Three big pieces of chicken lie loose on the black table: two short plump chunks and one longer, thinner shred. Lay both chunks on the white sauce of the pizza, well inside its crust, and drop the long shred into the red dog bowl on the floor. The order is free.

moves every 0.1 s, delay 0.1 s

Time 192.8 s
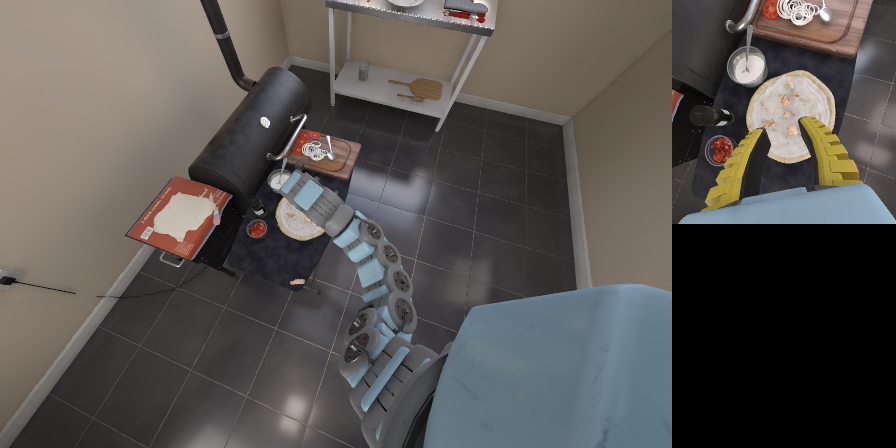C565 R466682368490588546597499523041e517635304

hold
hold
R499503493501497501500
R499508485502493502500
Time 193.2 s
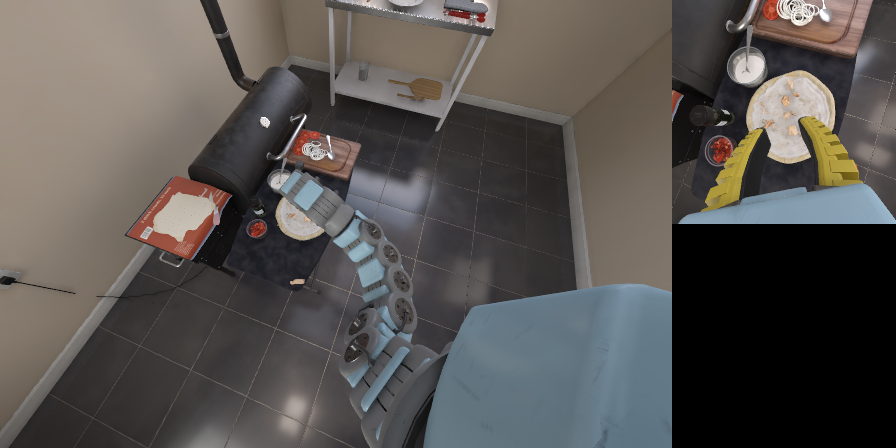C565 R466682367488588546597500525041e519635303

R501514475503490503500
R501519469503487505503
R500522463503485505500
R499522462504484505500e531521468
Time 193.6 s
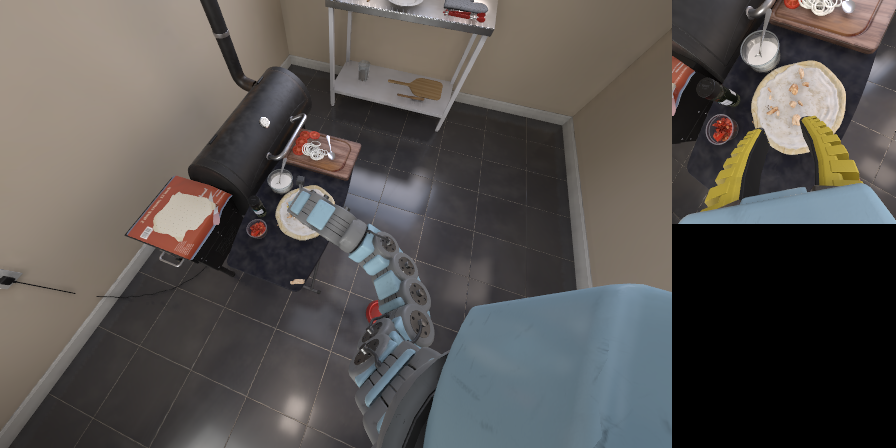C565 R466688356477585548592503540045e527639297

R499521462505484506500
R500522461504484506500e530518467
R501522462504484506500e528515470
R500521461504483506500e527512471
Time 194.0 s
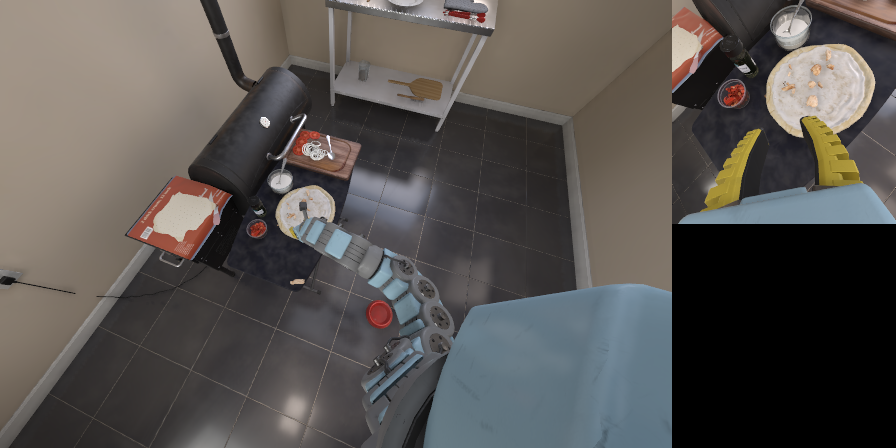C565 R465697339460579546580505560045e540648283

R500521461504483506500e524516468
R499521461505484506503e522513471
R500522461505484505500e523504478
R500521461505483505500
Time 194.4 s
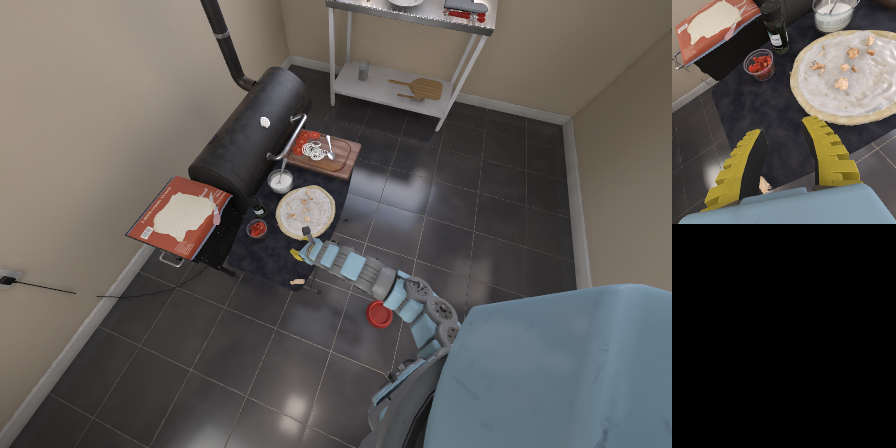C565 R465708320442571539560505580049e552654267

R500522461504484506500
R500522462504485506500
R500520464505485505500
R501518467504486504500
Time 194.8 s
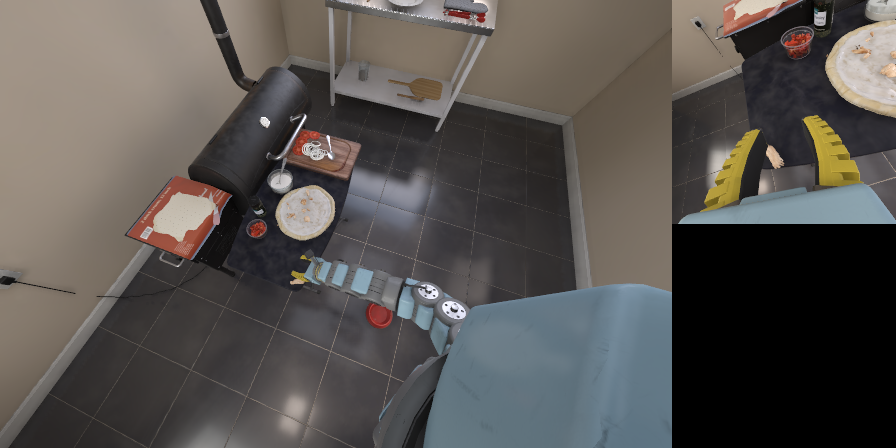C565 R464717302428564528539502592049e559652266

R502513476503489503500
R501509483502493502500
R499505491501496501500
R500502496
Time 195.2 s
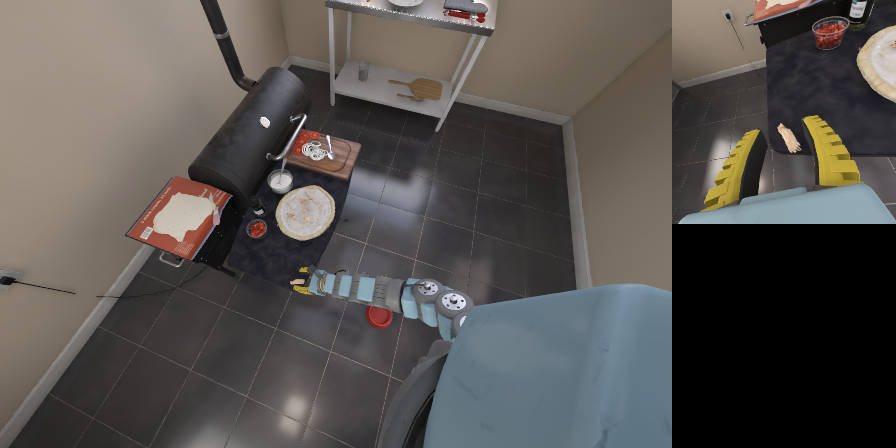C565 R464721294423560521527500596049e561653268

hold
hold
hold
R493505501500500500497
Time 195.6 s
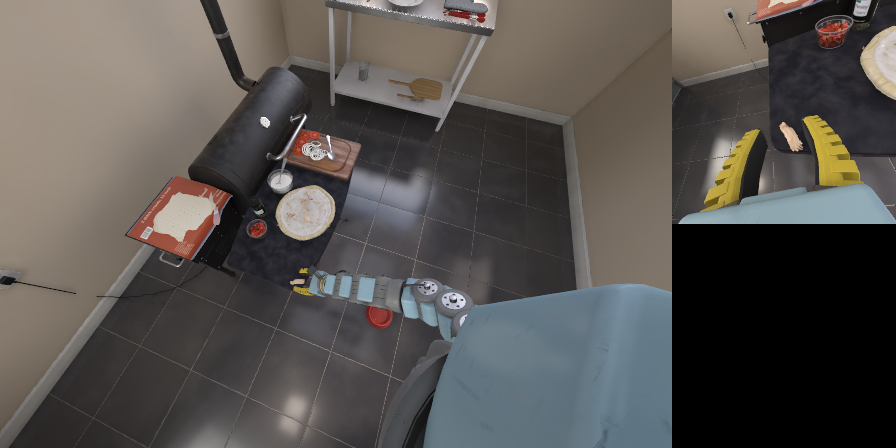C565 R464721294423561521527500596049e561652268

R485511501500500500491e488513505
R480515501e483517507
R481517500500500500496
R486515499
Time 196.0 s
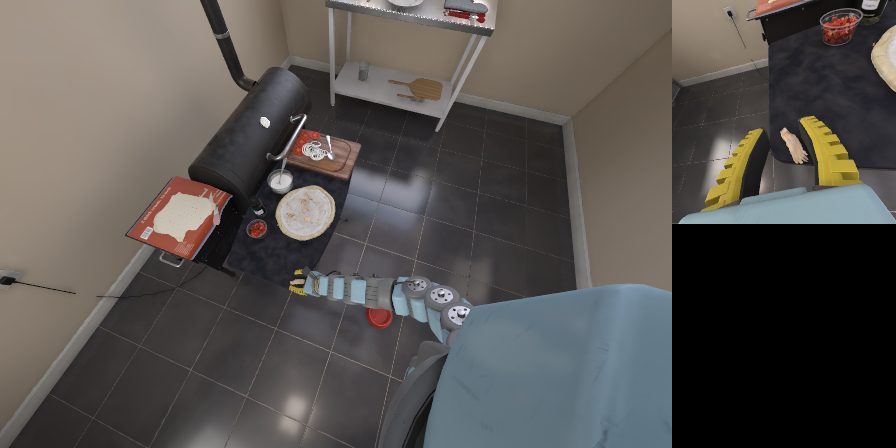C565 R458727295423560521526501596038e557658270

R492513500500501500496
R497512501
R498511500
R499507499
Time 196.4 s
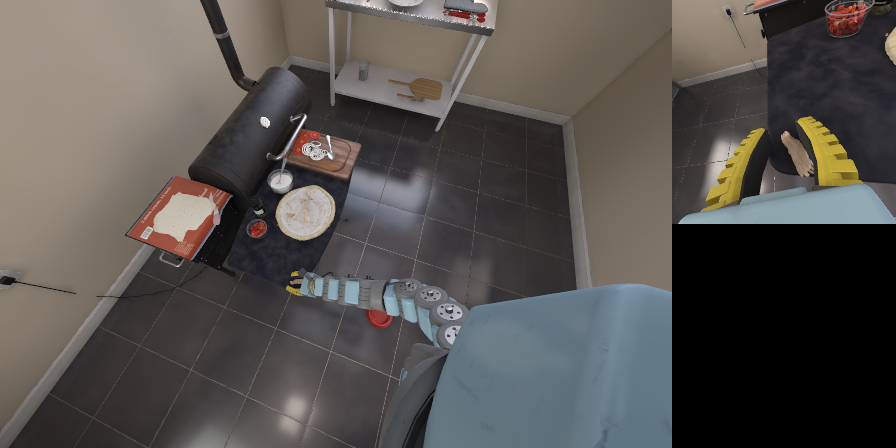C565 R454734295423560521527501596035e552665270

R500502499500500499500
hold
hold
R500500500500500500478
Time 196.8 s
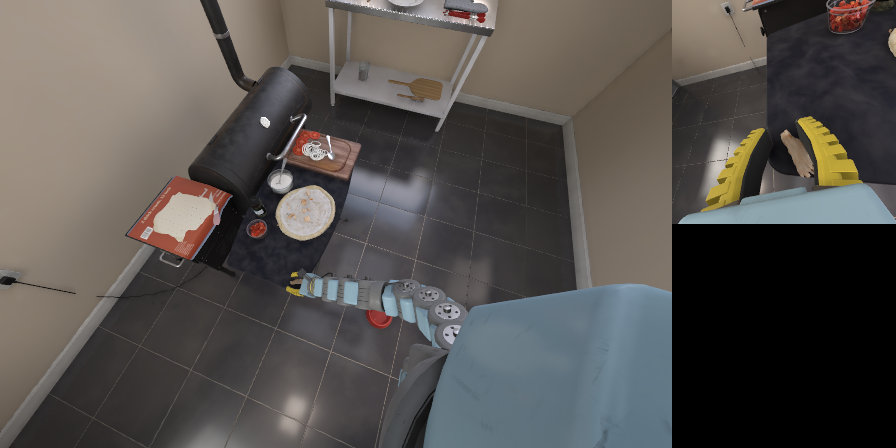C565 R454734295423560521527500596035e552665270

hold
hold
hold
hold
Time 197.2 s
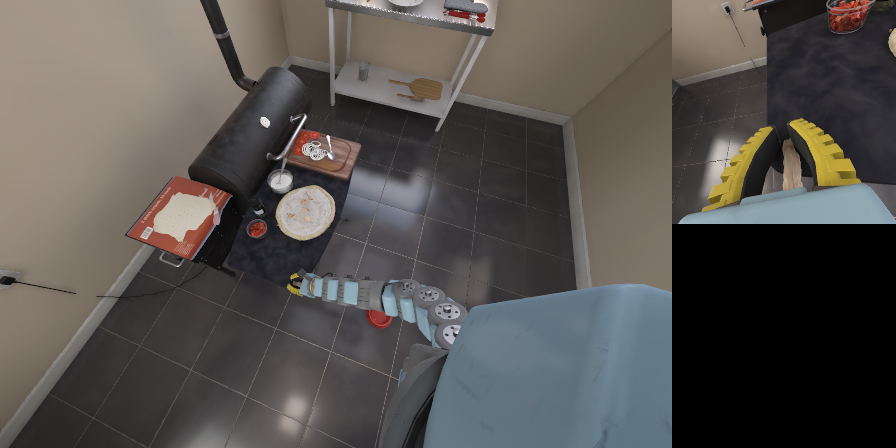C565 R454734295423560521527500596014e551665270

hold
R501501503500503500500
R502500505500506500500e501506490
R504500507500509500500e502508484
R506500510500511500500e501511479
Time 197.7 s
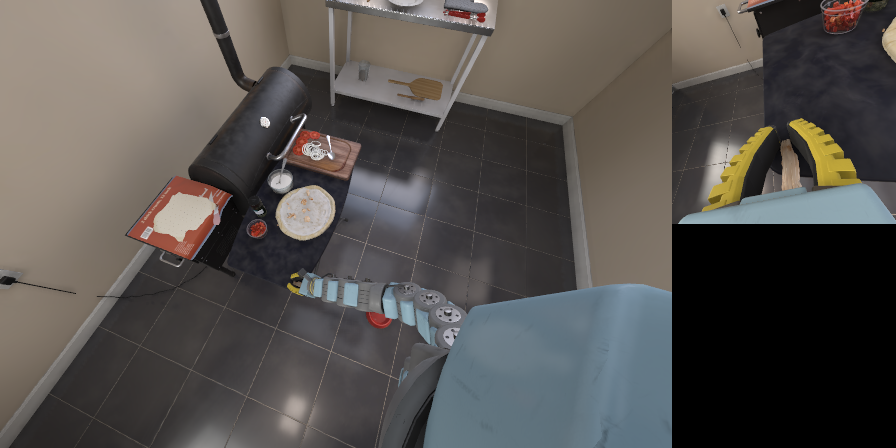C565 R455734296425561526533500594014e552667265

R505500507500509500500e501509481
R505500505500506500500e500506487
Re500503494
R501500501501502500500
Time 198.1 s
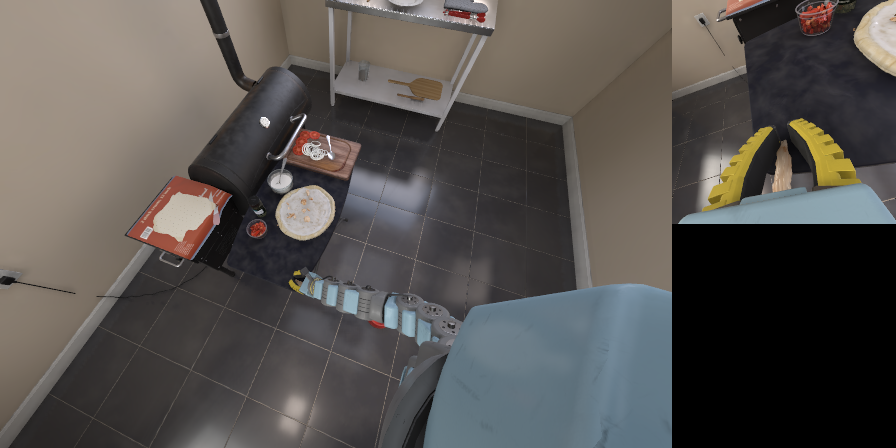C565 R457734299428561534544501590014e552670260

Re500500500
R500500500500500500500
hold
hold
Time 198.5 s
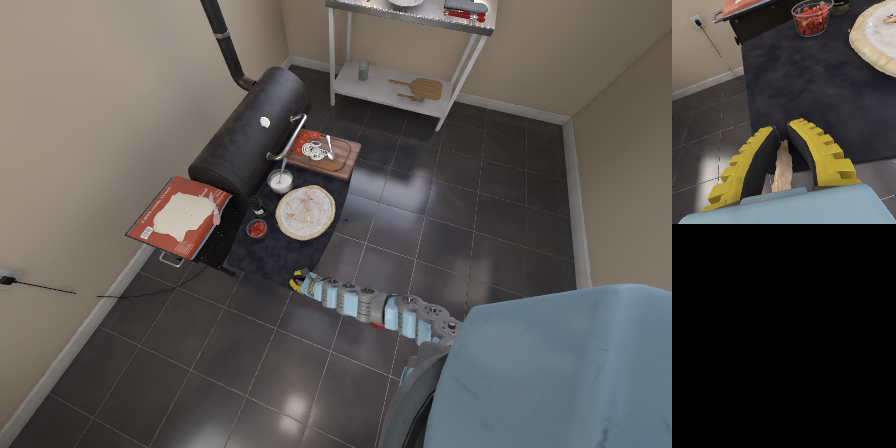C565 R457734299429560536545500589014e552670260

hold
hold
hold
hold
